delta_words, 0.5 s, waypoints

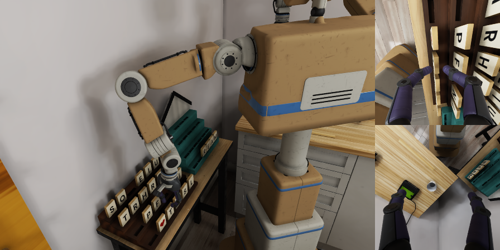R 411 342 1194, 0 100 0, -98 0 -18, 126, tips 0 -74 146, 0 74 147. L -121 751 681, -12 99 6, -88 -14 46, 22, tips 0 19 146, 0 -19 146. Base. Camera 1646, -3 51 86, 100 6 0

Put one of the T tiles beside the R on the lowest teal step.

R right 0 tipaway 0 L down 24 close 10t500495500i500505500
